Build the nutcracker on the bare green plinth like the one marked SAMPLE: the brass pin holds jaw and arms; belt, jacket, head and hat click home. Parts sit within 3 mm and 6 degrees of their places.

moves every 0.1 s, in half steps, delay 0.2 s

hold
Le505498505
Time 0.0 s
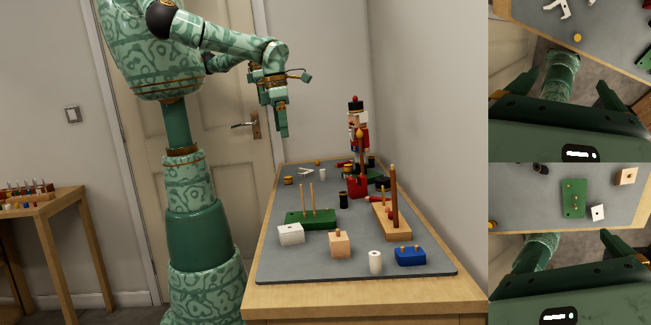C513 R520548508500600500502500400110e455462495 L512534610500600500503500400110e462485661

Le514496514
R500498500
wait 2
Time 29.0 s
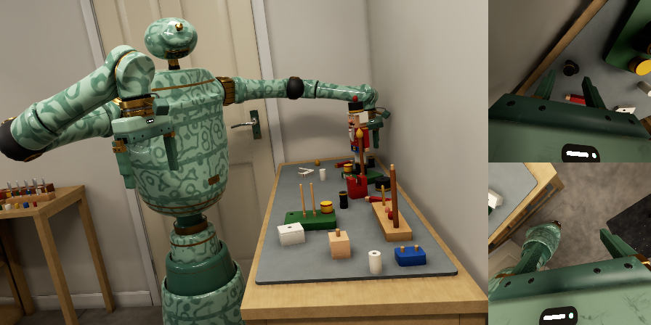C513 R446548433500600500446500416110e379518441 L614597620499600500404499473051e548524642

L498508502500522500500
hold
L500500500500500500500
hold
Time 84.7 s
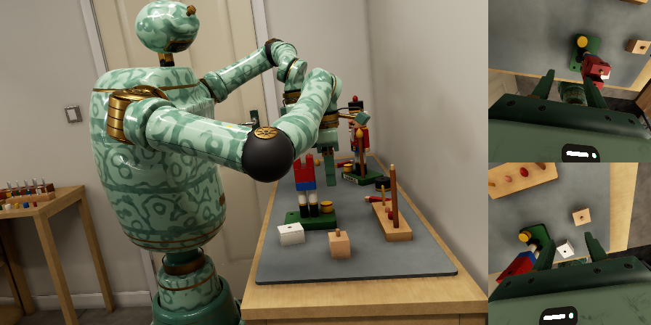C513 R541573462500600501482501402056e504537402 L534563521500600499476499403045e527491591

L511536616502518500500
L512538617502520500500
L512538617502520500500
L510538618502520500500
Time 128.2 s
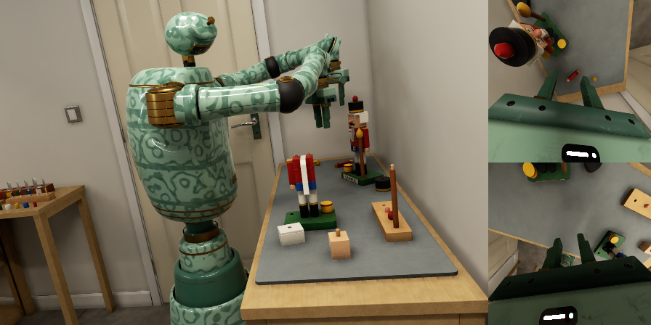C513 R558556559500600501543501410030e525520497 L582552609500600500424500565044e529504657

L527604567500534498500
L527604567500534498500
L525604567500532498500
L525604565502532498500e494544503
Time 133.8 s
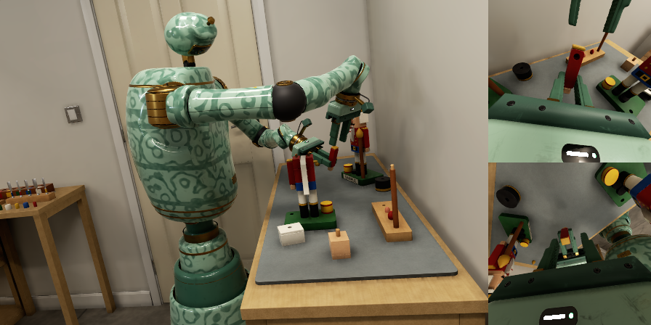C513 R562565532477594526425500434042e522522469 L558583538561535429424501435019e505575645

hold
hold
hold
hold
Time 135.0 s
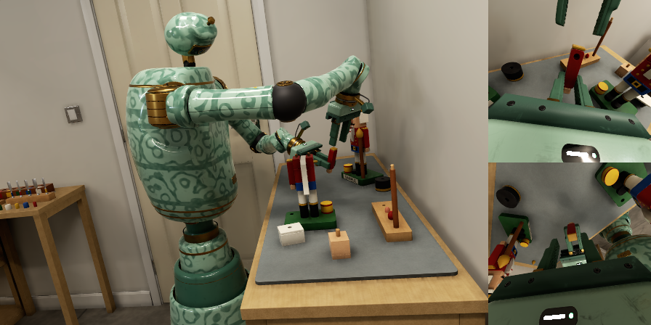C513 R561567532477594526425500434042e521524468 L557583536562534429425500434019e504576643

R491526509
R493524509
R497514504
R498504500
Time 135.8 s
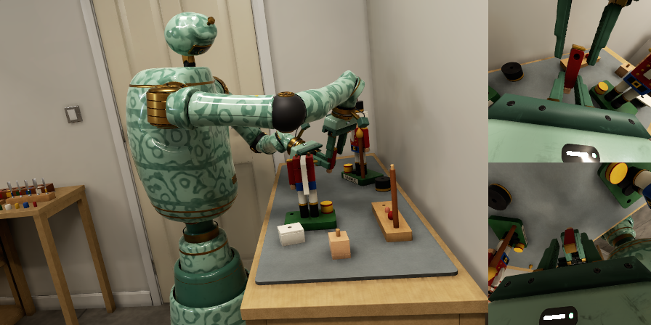C513 R559575534477594526425500434042e521528468 L557583536562534429425500434019e504576643

hold
hold
hold
L498500500500500500519
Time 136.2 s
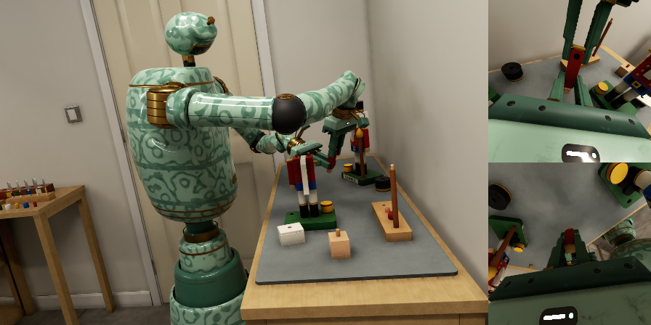C513 R559575534477594527425501434019e520529468 L557583536562534429425500434019e504576643

hold
hold
L500500500
L489494511
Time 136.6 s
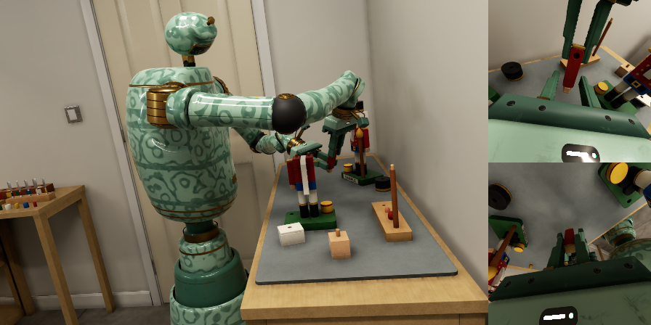C513 R559575534477594527425501434019e521529468 L557583536562534429425499434038e504576643

L470482534
L484480545504500503500
L532488540511500511500
R496500486499496496500 L576498528520500517500
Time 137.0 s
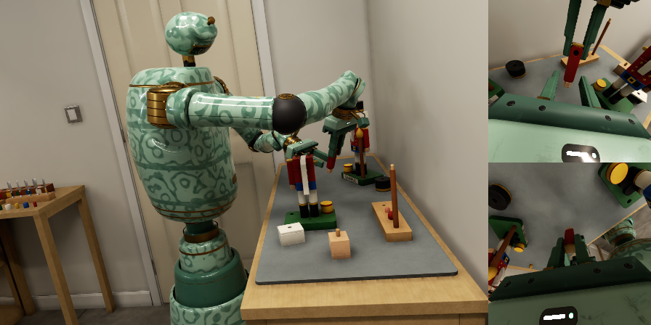C513 R559575534477594527425501434019e521529468 L554581542562535430425500434038e502574649

R493498465497488492500 L600506521527500525500
R488492437494474487500 L584494525532500528500e593414490
R485488415491460479500 L545474538534500532500e576410498
R481488404487448476500 L492464545534500532500e553420505
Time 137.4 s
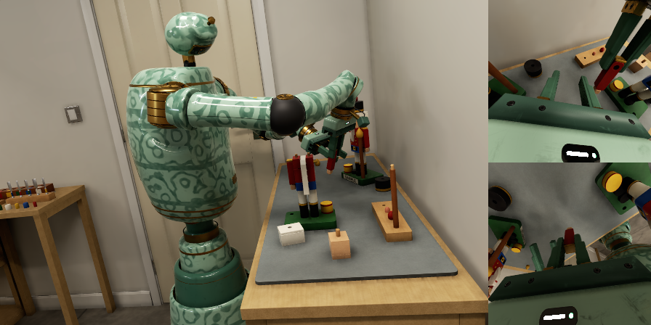C513 R557575527481595523431503427019e518529462 L572581547554557438425500434038e519559649

R479488404484444474500 L437462541532502528500
R475488404483444476500 L417468531525502523500
R469488407481450482500 L430474521516500516500
R466490428484462488500e461500451 L453486512509500509500
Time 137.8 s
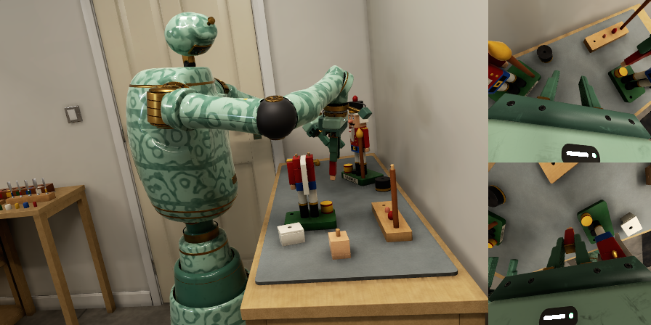C513 R553572507494600508465505406019e511528448 L564573556541578453425500434038e527545651

R463494465491480495500 L478494505
R468498490496492499500
hold
hold
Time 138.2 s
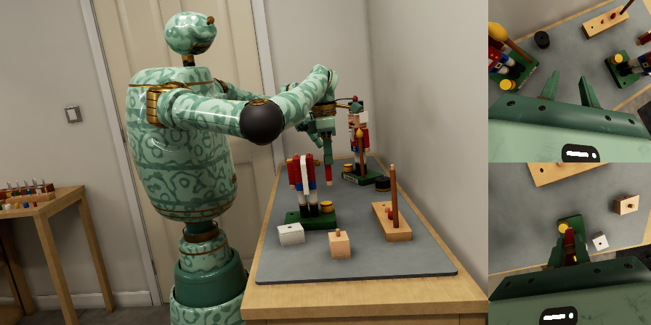C513 R546571497499600500483500402019e504528440 L558571557538581456425499434038e528542651

hold
R498498502 L498500500
hold
hold
L498498498
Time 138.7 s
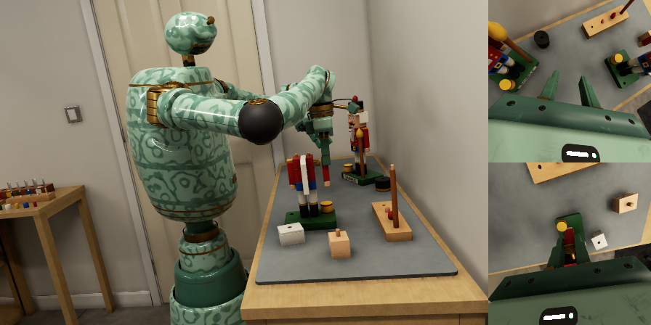C513 R546571497499600500483499402019e504527440 L558572557538582456425499434038e528542651

hold
hold
hold
L507500475498504500462
L513500446496510499500
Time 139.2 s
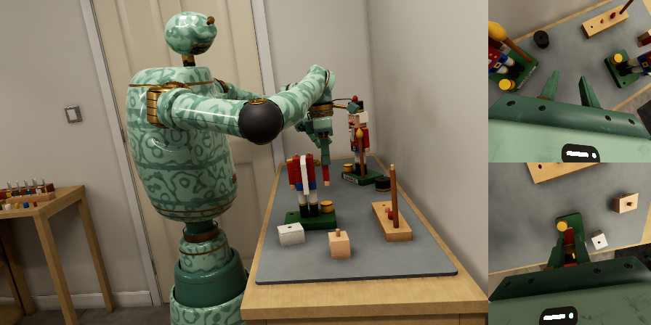C513 R546571497499600500483499402019e504527440 L558571557538582456425499434038e528542651

L499498415492518497500
L474498397485524496500
L442498399481530494500
L417496408479534493500
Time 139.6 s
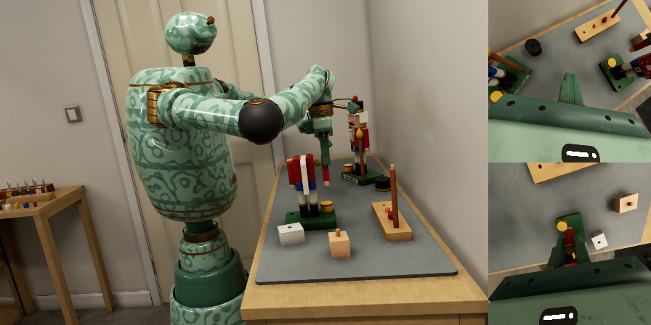C513 R546571497499600500483499402019e504527440 L558572544534579449419497442000e532546640

L402496416477534493500
L397496421477534491500
L395496425476534489500
L397496427474532489500
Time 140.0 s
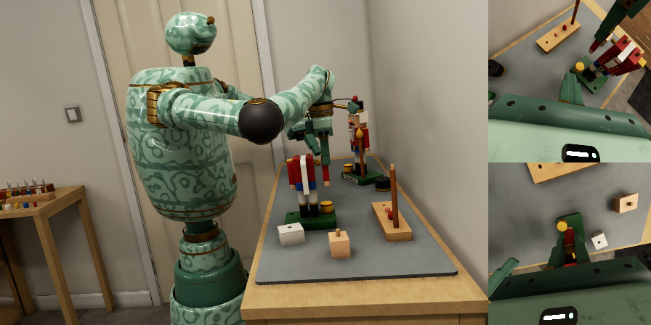C513 R546571497499600500483499402019e504527440 L541571525523568431407494463000e531556630

L400496429477528491500
L408496432481522492500
L438498444487514494500
L470500460491508495500
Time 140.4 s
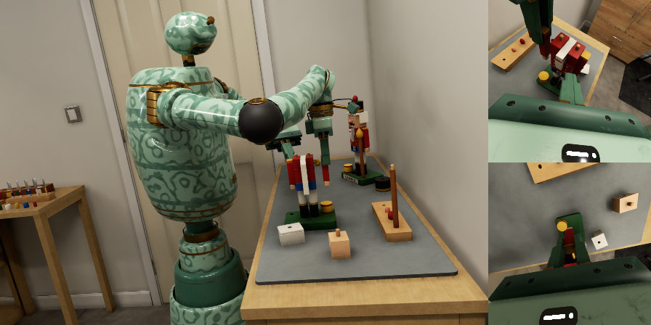C513 R546571497499600500483499402019e504527440 L520570509511554417401497485000e525566620

L491500479496504499500
L497500494
hold
hold
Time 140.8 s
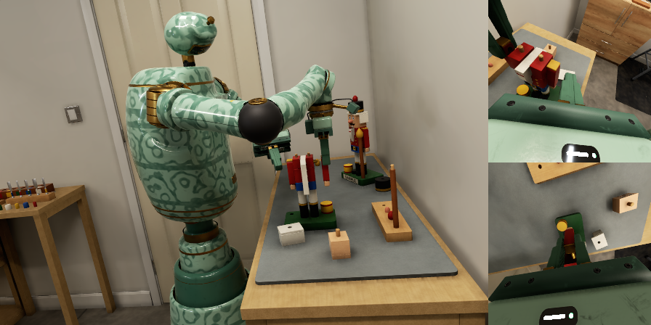C513 R546571497499600500483499402019e504527440 L514570502508550414400499490000e524568615

hold
hold
hold
L502498502
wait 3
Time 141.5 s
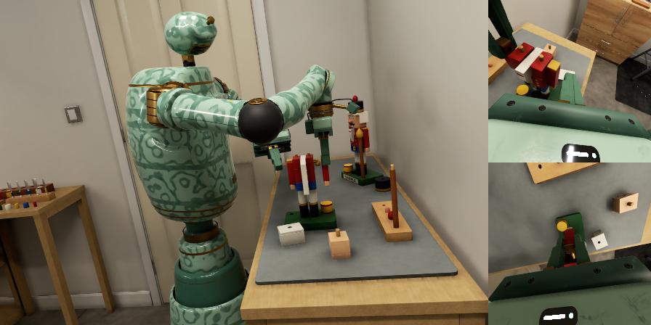C513 R546571497499600500483499402019e504527440 L514570502508550413400499490000e524568616

R494500501502500500500 L506500499
R490500501504498499500 L512500498
R490500499 L514500498
R490500499 L514498498
R486498502 L508498499500502500500
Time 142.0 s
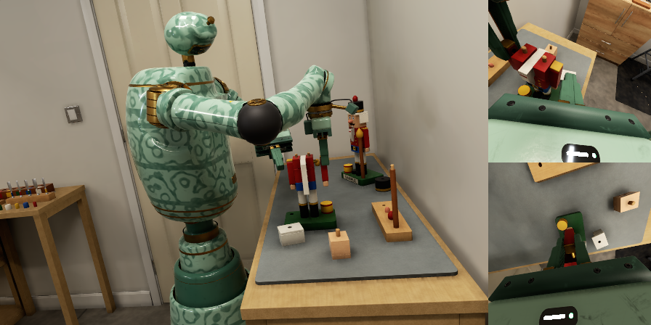C513 R545571498499600501484501401019e503528439 L516570502508550413400499490000e525567616

R484498504
R486498502 L500500502
R488500502
R492500501
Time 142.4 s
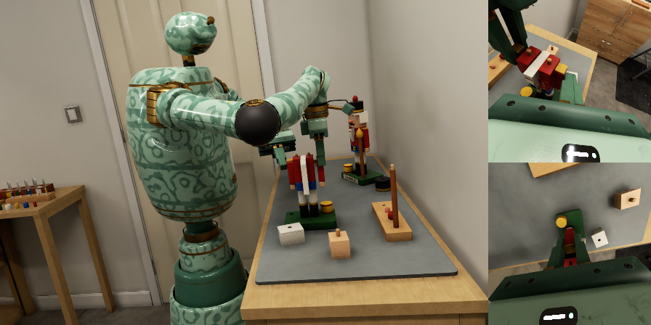C513 R542571498499600501484501401019e502528438 L517570501507550413400499491000e525566616

hold
hold
hold
R498500500500500500511
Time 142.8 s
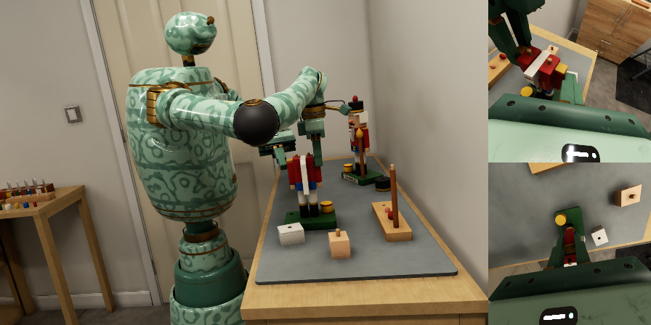C513 R541571498499600501484501401019e502528437 L517570501507549413400499491000e525566616

hold
hold
R500498502
R500488502 L490500501
R500470500 L472500504
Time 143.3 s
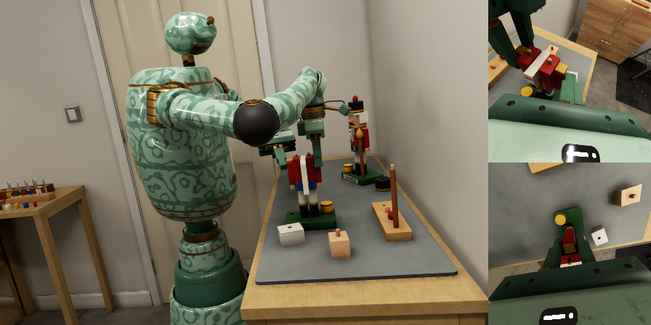C513 R540571498499600501483501401030e502528437 L517570501507550413400499491000e525566616

R500454500 L477500521506500499500
R500446500 L508500547518500502500
R516454486500506500500 L545506569533500504500
R545472462500514500500e500486498 L571508581547500504500
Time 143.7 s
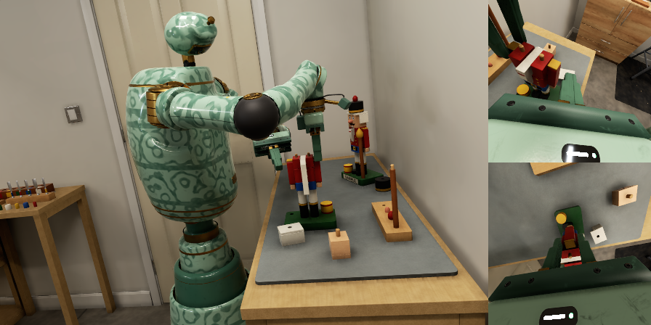C513 R541564498499600502484501401030e503521437 L514570505507552415400499491000e526565619

R568490438500522502508e497502496 L577508593557500504500
R581504425500532500500e502508502 L569506606565500505500
R584512422498538498500e507508507 L550504618568500507500
R586516422498540498500e512512515 L529502627568498507500
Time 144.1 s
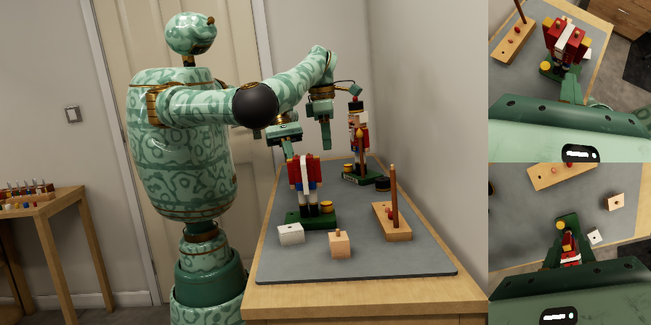C513 R551559489499600502472501404038e503520437 L528572522505578438400500491000e538544626

R587520424498538498500 L507500630563498506500
R585522424498534498500 L491498628559500506500
R568528436498526498500 L485498611547500506500
R545532458498516498500 L485498585531500504500
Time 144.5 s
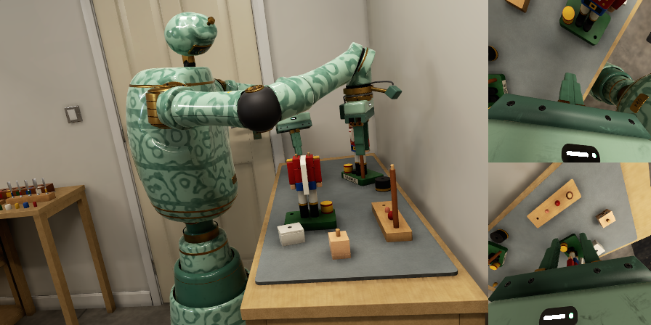C513 R570563472499600501446500416038e507522442 L533573549502598479400500491000e541523632

R523528479498508498500 L489498552518500502500e496482517
R509514493 L493498525
R502504498 L497498506
R500500500500500498500
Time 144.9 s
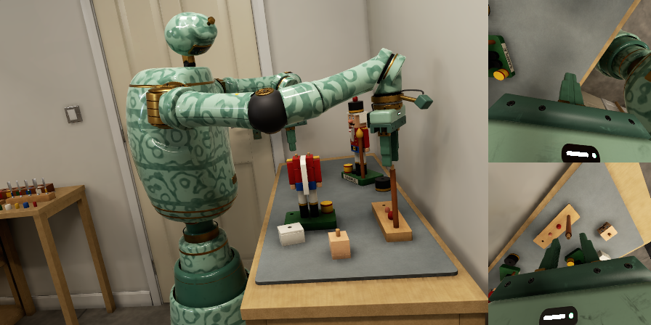C513 R578569465499600501437500422038e510524445 L530573564500600499400500491000e541518636

hold
hold
R498498500
R498500500
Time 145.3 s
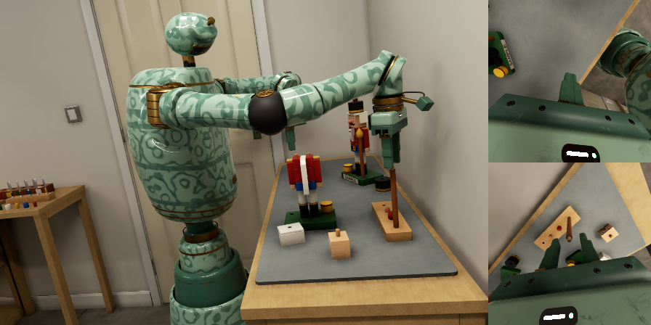C513 R578569464500600501437500422038e510524445 L530573564500600500400500491000e541518636

R500514500
R500530502
R500534502
R500530500
R500526500
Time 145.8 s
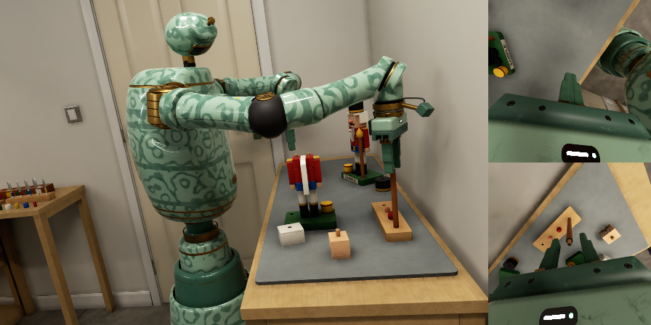C513 R579574465499600501437500422038e509527446 L530573564500600500400500491000e541518636

R498522500
R498514500
hold
hold
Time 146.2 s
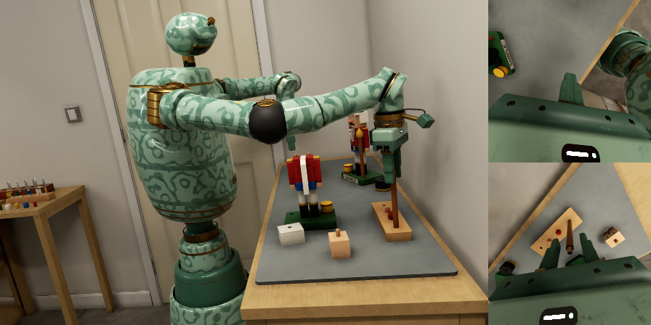C513 R579579465499600501437500422038e509530446 L530573564500600500400500491000e541518636

R500498500500500498462
hold
hold
hold
